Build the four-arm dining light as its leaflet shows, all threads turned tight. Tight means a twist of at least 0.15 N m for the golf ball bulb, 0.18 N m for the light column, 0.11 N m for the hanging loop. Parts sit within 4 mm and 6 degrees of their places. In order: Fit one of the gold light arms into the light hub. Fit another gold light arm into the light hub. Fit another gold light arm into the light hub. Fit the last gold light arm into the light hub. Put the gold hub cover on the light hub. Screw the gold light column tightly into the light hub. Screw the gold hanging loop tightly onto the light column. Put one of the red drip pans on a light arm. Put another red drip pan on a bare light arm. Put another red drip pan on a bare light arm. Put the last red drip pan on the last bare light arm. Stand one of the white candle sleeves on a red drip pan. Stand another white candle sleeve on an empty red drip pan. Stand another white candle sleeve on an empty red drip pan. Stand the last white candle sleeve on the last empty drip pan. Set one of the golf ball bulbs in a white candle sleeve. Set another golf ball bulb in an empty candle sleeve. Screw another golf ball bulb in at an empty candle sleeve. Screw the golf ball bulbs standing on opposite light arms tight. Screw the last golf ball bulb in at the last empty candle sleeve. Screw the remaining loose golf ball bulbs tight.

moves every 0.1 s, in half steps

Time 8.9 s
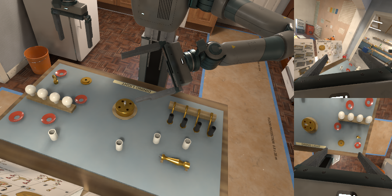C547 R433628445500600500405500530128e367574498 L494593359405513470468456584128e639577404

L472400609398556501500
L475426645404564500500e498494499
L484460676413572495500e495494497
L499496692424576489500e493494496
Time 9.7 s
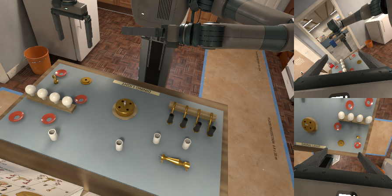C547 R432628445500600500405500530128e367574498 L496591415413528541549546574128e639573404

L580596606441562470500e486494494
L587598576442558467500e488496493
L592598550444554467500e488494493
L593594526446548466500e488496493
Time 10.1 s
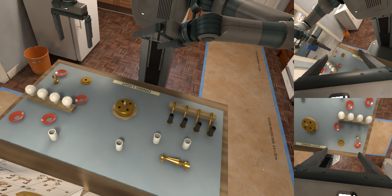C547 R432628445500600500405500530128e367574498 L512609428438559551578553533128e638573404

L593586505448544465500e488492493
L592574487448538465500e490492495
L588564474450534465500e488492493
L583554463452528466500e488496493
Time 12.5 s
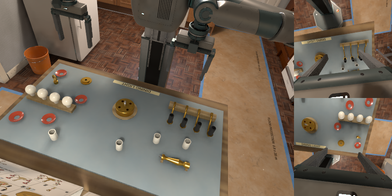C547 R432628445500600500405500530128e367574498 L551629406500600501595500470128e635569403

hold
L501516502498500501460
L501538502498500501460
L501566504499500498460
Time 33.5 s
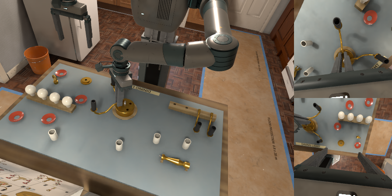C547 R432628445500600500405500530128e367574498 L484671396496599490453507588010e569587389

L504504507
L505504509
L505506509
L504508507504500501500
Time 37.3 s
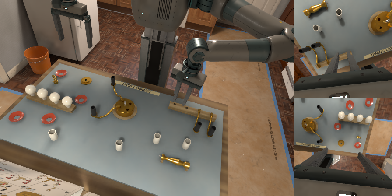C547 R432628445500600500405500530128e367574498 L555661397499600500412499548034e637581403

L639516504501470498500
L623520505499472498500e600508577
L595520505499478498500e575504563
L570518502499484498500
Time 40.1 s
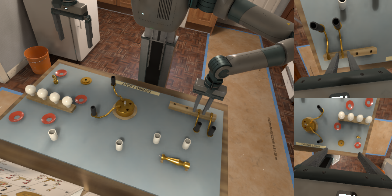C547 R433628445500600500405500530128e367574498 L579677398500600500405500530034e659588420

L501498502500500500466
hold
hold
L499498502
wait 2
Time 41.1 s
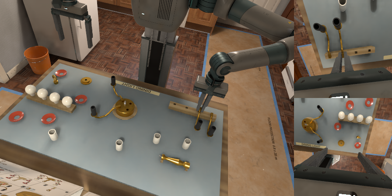C547 R433628445500600500405500530128e367574498 L579672398500600500405500530010e659587420

L477452501498492499500e482476480
L454460499498486499500
L424468498499478496500
L394474496499472496500
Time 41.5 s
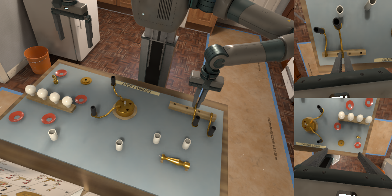C547 R433628445500600500405500530128e367574498 L570665397502600500402502520010e653583414

L373480494497468497500
L358484494495464497500
L354488494495462497500e349492420
L353492496495462497500
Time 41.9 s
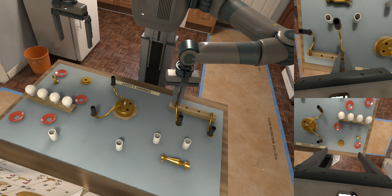C547 R432628445500600500405500530128e367574498 L545663395505600498400505498010e629582399

L353498496495462497500
L355502495495462497500
L354506493495462497500
L356508493494462500500
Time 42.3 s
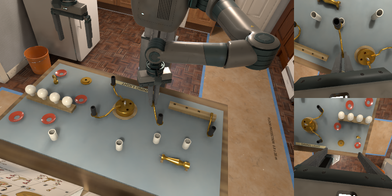C547 R432628445500600500405500530128e367574498 L519664394508600498404507474010e601583390

L367512496494466500500e357508489
L384516497494470500500e372508497
L409516496494476500500e401514503
L436516496496482499500e428520505
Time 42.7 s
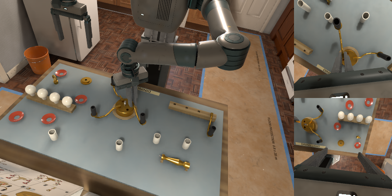C547 R432628445500600500405500530128e367574498 L498667393510599496410507457010e577585389

L461510497496488501500e451510504
L484508501498494501500e478510502
Le490504501
hold
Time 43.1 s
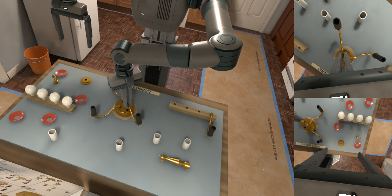C547 R432628445500600500405500530128e367574498 L495668393510599496412507454010e572586389

hold
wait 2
L504498501
L506498500
hold
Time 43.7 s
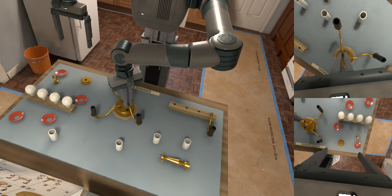C547 R432628445500600500405500530128e367574498 L495669393510599496412507454010e572586389

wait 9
L502496501
L504498501
L504502501
L504508501
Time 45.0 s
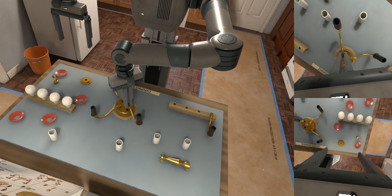C547 R432628445500600500405500530128e367574498 L495668393510599496412507454010e572586389

L502512501
L502512501
L501512502
hold
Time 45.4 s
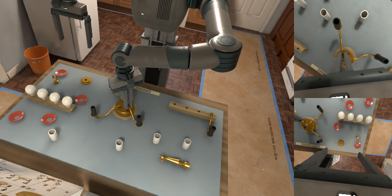C547 R432628445500600500405500530128e367574498 L495671393510599496412507454010e572588389

L499504502
L497504503
L495506504
L499504502501500504500
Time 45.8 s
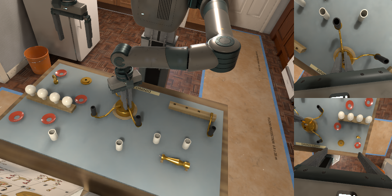C547 R432628445500600500405500530128e367574498 L495672393510599496412507454010e571589389

L499502502502500508500
L501504502503500511500
L502506501503500511500
L504508501503500511500
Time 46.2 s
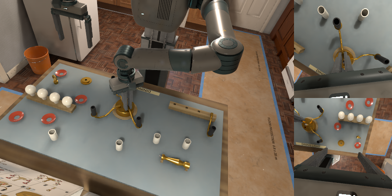C547 R432628445500600500405500530128e367574498 L495673393506600497411505454010e574590389

L504510501
L504512501500500506500
L504510501499500504500
L504508501
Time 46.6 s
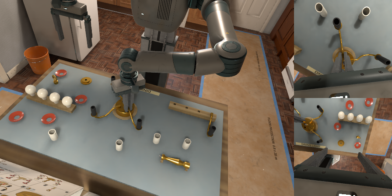C547 R432628445500600500405500530128e367574498 L495675393501600499411500454010e578592389

L502508501
L502508501
L502506501
hold
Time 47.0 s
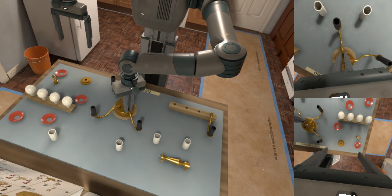C547 R432628445500600500405500530128e367574498 L495677393501600499411500454010e578593389

L502500501
hold
hold
L502500501500500500524
hold
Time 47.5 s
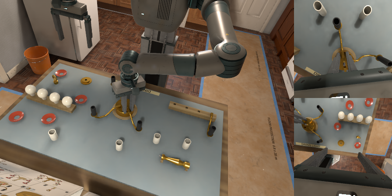C547 R432628445500600500405500530128e367574498 L495677393501600499411500454034e578593389

hold
hold
L504490501
L504474501
L511458501500502500500
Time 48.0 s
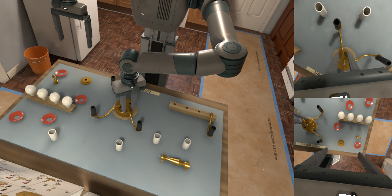C547 R432628445500600500405500530128e367574498 L495675393501600499411500454034e579593389

L528450502500508500500
L557450502500516500500
L590456502501522502500
L621464501502528501500
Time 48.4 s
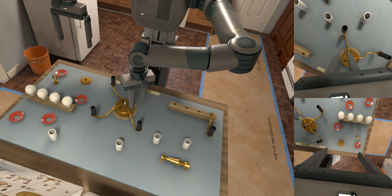C547 R432628445500600500405500530128e367574498 L506667393500600499407500463034e588587389

L642470501502532499500
L651476503501534498500e645480525
L656482504499534498500e646478536
L657486503501534498500
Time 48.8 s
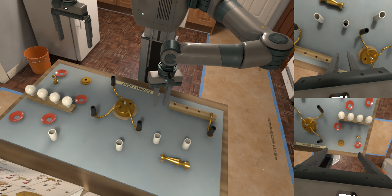C547 R432628445500600500405500530128e367574498 L529663393500600499402500480034e613584393

L657490503502534499500
L657494503502534499500
L657498501502536499500
L657502501499536498500e633500588
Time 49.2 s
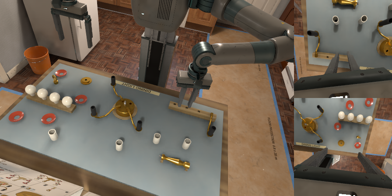C547 R433628445500600500405500530128e367574498 L560662393499600500400499505034e641583405

L655506502499534498500e625500596
L647508502499532498500e610500596
L630512503501530498500e589504588
L606514504501524498500e568506574
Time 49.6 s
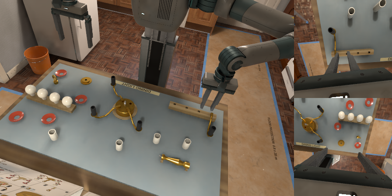C547 R433628445500600500405500530128e367574498 L586664393499600500403500524034e662583423

L578516502499518498500e545506553
L551512502499512498500
hold
hold
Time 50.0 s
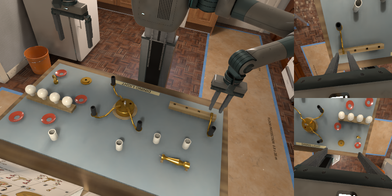C547 R433628445500600500405500530128e367574498 L594666393500600500405500531034e669584431

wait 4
L499498502
hold
hold
hold
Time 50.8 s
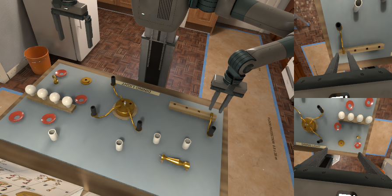C547 R433628445500600500405500530128e367574498 L594666393500600500405500531034e669584431

L497512505
L497526505
L497540505
L497544503
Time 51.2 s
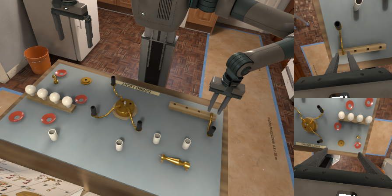C547 R433628445500600500405500530128e367574498 L594669393500600500405500531034e668585430

L499540502
L499532502
L501518502
hold
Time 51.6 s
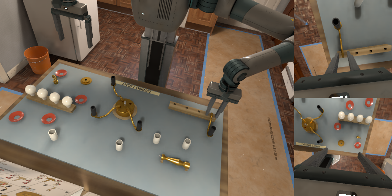C547 R433628445500600500405500530128e367574498 L594677393500600500405500531034e667587429

hold
hold
R501516502500500500460 L498498501500500500466
R503536503500500500460
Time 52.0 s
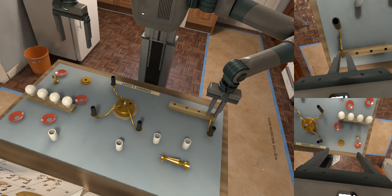C547 R433629445500600500405500530117e367574498 L594677393500600500405500531022e667587429

R507562502500500500463
R509582502 L499494502
R511604501 L499478502
R511620503e502556493 L499460502501498502500
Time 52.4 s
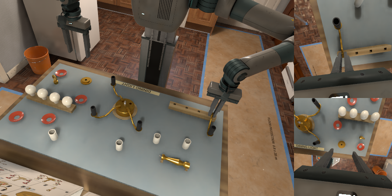C547 R434645445500600501405500530080e367582497 L594675393501600500405500531010e667587429

R512628505 L495450504501494502500
R512626505 L489450503498488501500
R509614503 L466458506500474500500e480484475
R505598503 L446466508502458499500
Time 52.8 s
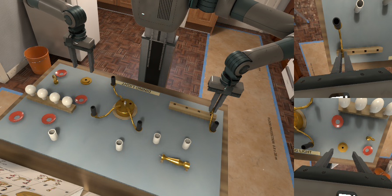C547 R436667445500600501405500530080e368593495 L590667394500600500402500520010e667585429

R502572501 L422474511502444499500
R501552502 L404480514503434497500
R501526502 L394484515501428498500
R501512504 L390486516501424498500e409496419
